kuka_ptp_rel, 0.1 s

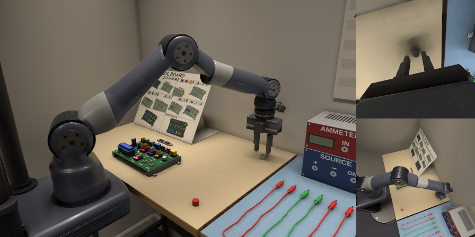R joints 24 62 47 0 71 -29, 626 -247 889, 0 0 -100, 9 -100 0, 33. Torso joints 501. Base. Camera -193 -690 1315, 65 69 -32, 72 -69 -4

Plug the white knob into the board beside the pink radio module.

PTP_REL {A1 0.03, A2 0.30, A3 0.52, A4 0.00, A5 -0.83, A6 -0.03}
